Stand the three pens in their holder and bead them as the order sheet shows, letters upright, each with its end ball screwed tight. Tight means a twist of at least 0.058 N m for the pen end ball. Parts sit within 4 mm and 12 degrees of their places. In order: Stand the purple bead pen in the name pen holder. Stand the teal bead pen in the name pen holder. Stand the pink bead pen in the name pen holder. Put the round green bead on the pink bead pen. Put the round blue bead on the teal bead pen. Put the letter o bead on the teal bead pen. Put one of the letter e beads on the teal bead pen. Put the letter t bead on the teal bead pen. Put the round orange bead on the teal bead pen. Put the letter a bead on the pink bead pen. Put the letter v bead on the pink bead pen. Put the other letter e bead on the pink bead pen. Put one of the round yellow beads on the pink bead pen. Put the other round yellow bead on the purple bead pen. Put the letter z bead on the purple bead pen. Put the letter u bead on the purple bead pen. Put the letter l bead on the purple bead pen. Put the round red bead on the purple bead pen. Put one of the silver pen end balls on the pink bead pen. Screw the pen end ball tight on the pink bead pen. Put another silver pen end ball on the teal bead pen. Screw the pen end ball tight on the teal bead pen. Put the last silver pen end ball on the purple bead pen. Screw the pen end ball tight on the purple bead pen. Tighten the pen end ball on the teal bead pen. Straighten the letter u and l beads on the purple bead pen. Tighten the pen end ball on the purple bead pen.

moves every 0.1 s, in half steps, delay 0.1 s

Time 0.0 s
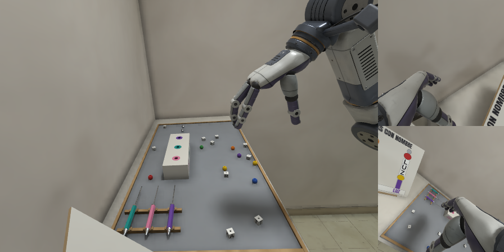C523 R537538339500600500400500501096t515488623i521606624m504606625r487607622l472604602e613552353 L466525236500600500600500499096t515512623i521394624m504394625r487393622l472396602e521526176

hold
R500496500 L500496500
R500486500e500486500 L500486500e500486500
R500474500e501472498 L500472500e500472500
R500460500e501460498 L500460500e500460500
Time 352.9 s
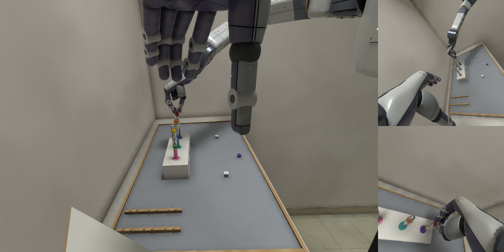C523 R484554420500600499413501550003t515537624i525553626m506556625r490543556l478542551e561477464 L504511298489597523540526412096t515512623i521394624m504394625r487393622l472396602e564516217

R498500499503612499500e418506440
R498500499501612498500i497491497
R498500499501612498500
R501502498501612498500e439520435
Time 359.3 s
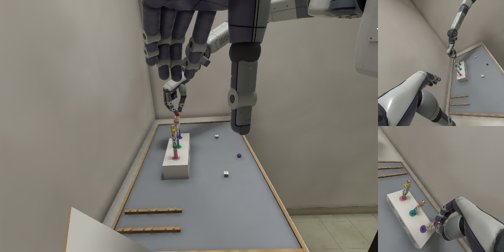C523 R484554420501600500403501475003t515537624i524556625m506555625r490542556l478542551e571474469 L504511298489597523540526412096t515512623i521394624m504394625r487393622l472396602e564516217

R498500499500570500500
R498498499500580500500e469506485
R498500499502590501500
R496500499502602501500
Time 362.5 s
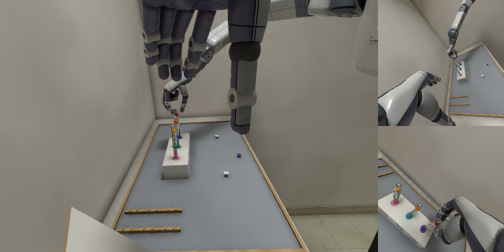C523 R484555420501600500403501476020t515529624i524564625m506565625r490540566l479540559e570473469 L504511298489597523540526412096t515512623i521394624m504394625r487393622l472396602e564515216

R497500503500448500500
R497500501499448502500e500512500
R499500502499448502500e501532503
R499500502500444500500e498544499 Le497502503
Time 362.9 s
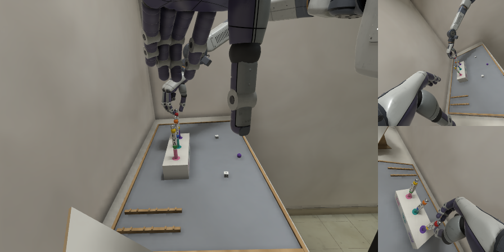C523 R484555420500600500419500441020t515529624i524564625m506565625r490540566l478540559e570475469 L504511298489597523540526412096t515512623i521394624m504394625r487393622l472396602e564516217

R499500502500440500500
R500500500498436499500
R498500499498420499500
R498500499500404500500
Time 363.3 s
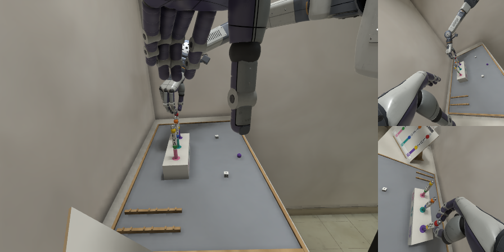C523 R484554421501600500458500409020t515529624i524564625m506565625r490540566l478540559e565482466 L504511298489597523540526412096t515512623i521394624m504394625r487393622l472396602e564516217

R498500499500396500500
R498500499500392500500e417514435
R498502499500388500500
R498500499502390501500
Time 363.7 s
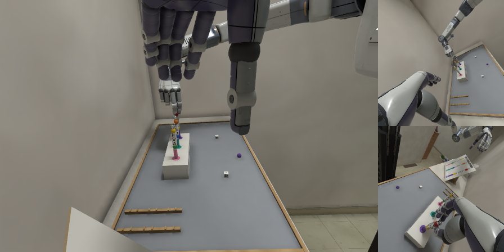C523 R483554421499600499535499406020t515529624i524564625m506565625r490540566l478540559e548486453 L504511298489597523540526412096t515512623i521394624m504394625r487393622l472396602e564516217

R498500499503388499500e424502412
R498500499503388499500t500504500i500496500m500495500
R498500499504390500500e453490431
R499500502504398500500t500504500i500495500m500495500
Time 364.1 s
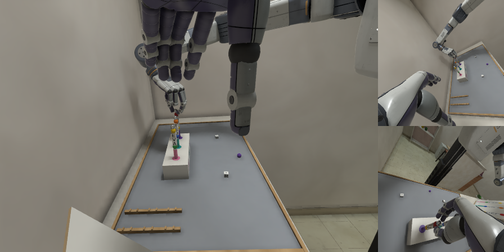C523 R483555420500600498593499462014t515532624i524562625m506561625r490540566l478540559e535486437 L504511298489597523540526412096t515512623i521394624m504394625r487393622l472396602e564516217

R499498502504436500500t500504500i500495500m500495500
R499498502502476501500t500504500i500495500m500495500
Rt500504500i500495500m500495500
R499500504502508501500t500499500m500494500
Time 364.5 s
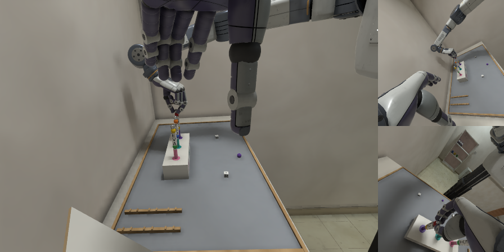C523 R483554420500600499600500490006t515535625i524557626m506556626r490540566l478540559e533485434 L504511298489597523540526412096t515512623i521394624m504394625r487393622l472396602e564516217

R499500502503546499500t500503499i499498499m500498499e507498509
R499502502503586499500t501510497i499497499m500497498r500500498l501500498
R501502503500606500500t502516495i498496498m500496497r500500497
R503500503499612502500t502515495i499495498m499494497l501500497
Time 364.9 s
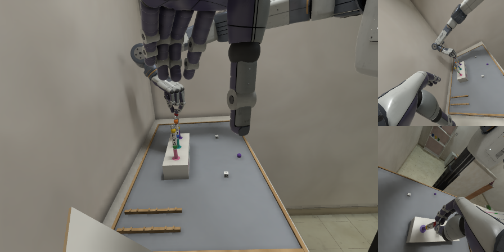C523 R483555420500600500581500441004t515537624i524556625m507555626r490540564l479540558e537486440 L504511298489597523540526412096t515512623i521394624m504394625r487393622l472396602e564516217

R502500505500614500500t502514495i498493497m499493496r500500497e571496586
R501500503500612500500r500500497l500500498
R502500501499612502500r500500497l500500498
R503500499499612502500r500500497l500500498e592484574
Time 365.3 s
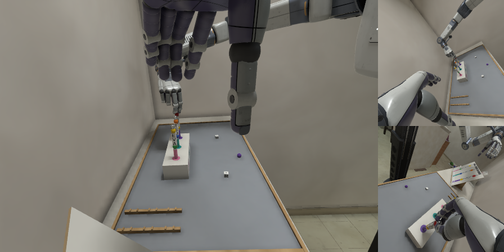C523 R484555421501600501511501401003t515537624i523556625m506555625r490540561l479540555e553486458 L504511298489597523540526412096t515512623i521394624m504394625r487393622l472396602e564516217

R503498499499610502500
R503498499499604502500r500501497l500501498e570466547
R501500498499588502500
R501498498499570502500
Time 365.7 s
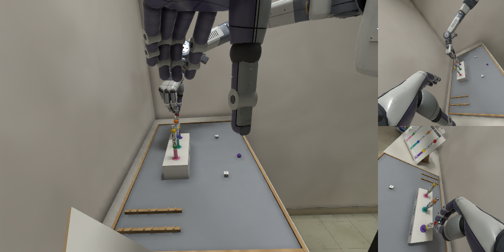C523 R484555421501600500440501420003t515537624i523556625m506554625r490541558l479540553e568480467 L504511298489597523540526412096t515512623i521394624m504394625r487393622l472396602e564516217

R499498497499560502500r499501499l500501498
R501500498499558502500
R501500498500556500500e506476502
R501498498500554500500r500502499
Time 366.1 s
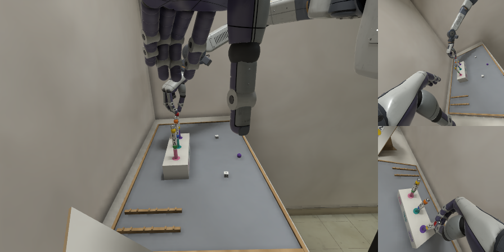C523 R484555421501600500411501454003t515537624i523556625m506554625r490542557l478541551e571475469 L504511298489597523540526412096t515512623i521394624m504394625r487393622l472396602e564516217

R499500497500554500500
R498500499500556500500
R498500499500566500500e482504491
R498500499500576500500
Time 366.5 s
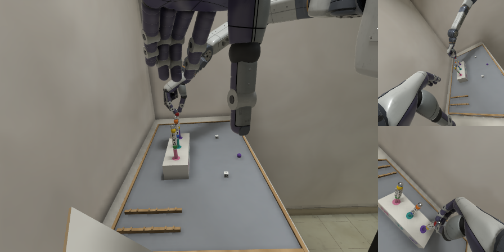C523 R484555420501600499400501495003t515537624i523556625m506554625r490543556l478541551e570475468 L504511298489597523540526412096t515512623i521394624m504394625r487393622l472396602e564516217

R498500499502586501500
R498500499502598501500e438508465
R499500497500608500500
R496500499501612498500e419508442
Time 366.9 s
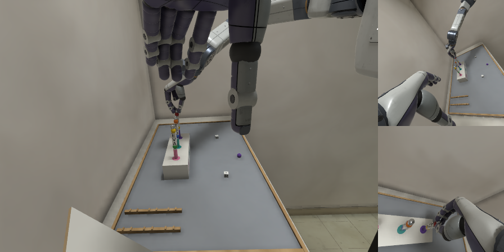C523 R484555420499600499421500562003t515537624i523556625m506554625r490543556l478541551e558477462 L504511298489597523540526412096t515512623i521394624m504394625r487393622l472396602e564516217

R498500499501612496500
R498500499503610497500e427516433
R500500500501612498500
R500500500501614498500e446520438
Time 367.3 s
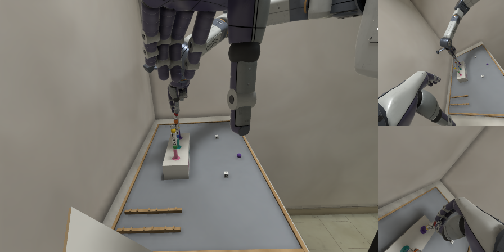C523 R483554420499600499492501600003t515537624i523556625m506554625r490543556l478541551e543481449 L504511298489597523540526412096t515512623i521394624m504394625r487393622l472396602e564516217

R501500498501596496500
R501500498501552496500
R501500498499516497500
hold
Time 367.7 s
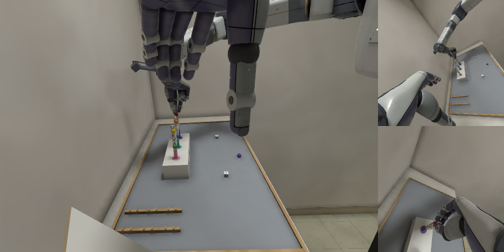C523 R483554420500600500535500594003t515537624i523556625m506554625r490543556l478541551e538484442 L504511298489597523540526412096t515512623i521394624m504394625r487393622l472396602e564516217

R502500501t501513496m500494498
hold
hold
R500502500
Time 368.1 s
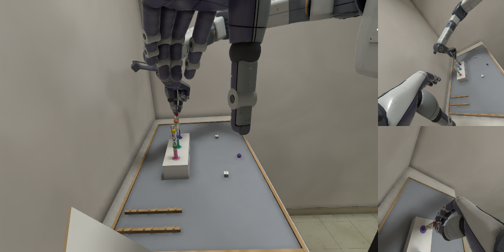C523 R483554420500600500535500594003t515537624i523556625m506555626r490543556l478541551e538484442 L504511298489597523540526412096t515512623i521394624m504394625r487393622l472396602e564516217

hold
hold
hold
R499500502500496500500t500508497i500496498m500496498
R497502501500486500500t500501500i500499500m500499500
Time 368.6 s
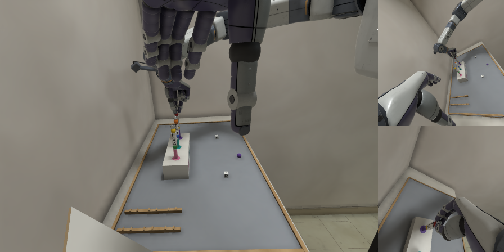C523 R483555420501600500535500594003t515537624i523556625m506555626r490543556l478541551e538484442 L504511298489597523540526412096t515512623i521394624m504394625r487393622l472396602e564516217

R498502499499450502500t500498500i500502500m500502500
R500500500499412502500t500496500i500504500m500504500e535480545
R502500501500394500500t500493500i500508500m500510500r500499501l500499501
R503500499500390500500t500493500i500507500m500510500r500500503e555476559
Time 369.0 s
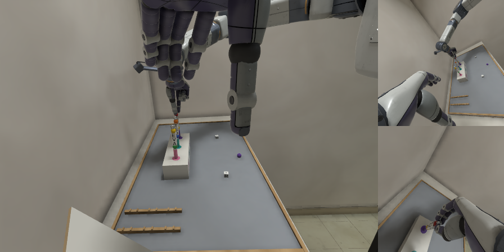C523 R483555420500600500490500599010t515534624i524559625m506558625r490543556l478541551e545480450 L504511298489597523540526412096t515512623i521394624m504394625r487393622l472396602e564516217

R503500499500390500500t500496500i500504500m500506500r500499505l500499504
R503500499497390501500t500499500m500501500r500497505
R504500501497390501500r500498505l501499506e580488559
R503500503499392502500r500500503
